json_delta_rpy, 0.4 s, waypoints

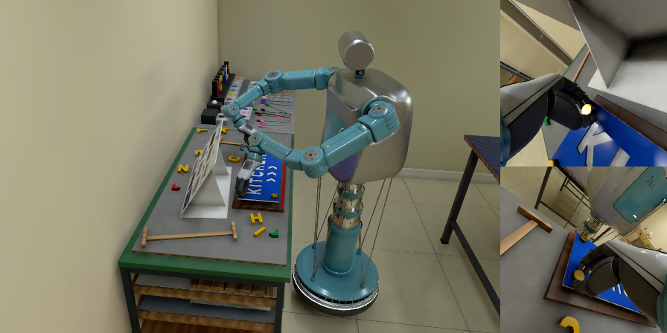R 436 -260 899, -3 1 -100, -84 55 3, 21, tips 15 31 124, 24 67 125, 6 66 125. L 550 112 898, 2 3 -100, -63 -78 -3, 22, tips 16 -29 124, 24 -65 125, 7 -66 125. Base. Camera 811 1461 1820, -18 -85 -50, -98 19 2

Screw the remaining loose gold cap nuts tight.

{"right": {"position": {"x": -0.2, "y": -0.2, "z": 0.1}, "rotation": {"roll": 0.0, "pitch": -0.2, "yaw": -48.4}, "grip": 0.05, "thumb": {"thumb_x": 1.1, "thumb_y": 13.3, "thumb_z": -4.1}, "index": {"index_x": -1.1, "index_y": -8.3, "index_z": -2.1}, "middle": {"middle_x": 0.0, "middle_y": -7.3, "middle_z": -2.1}}, "left": {"position": {"x": 0.3, "y": 1.6, "z": -0.5}, "rotation": {"roll": 0.1, "pitch": 0.1, "yaw": -43.8}, "grip": 0.05, "thumb": {"thumb_x": 1.0, "thumb_y": -15.3, "thumb_z": -4.0}, "index": {"index_x": -0.9, "index_y": 7.2, "index_z": -1.6}, "middle": {"middle_x": -1.0, "middle_y": 7.4, "middle_z": -2.1}}, "base": {"forward": 0.0, "left": -0.1, "turn_left": 0.0}}
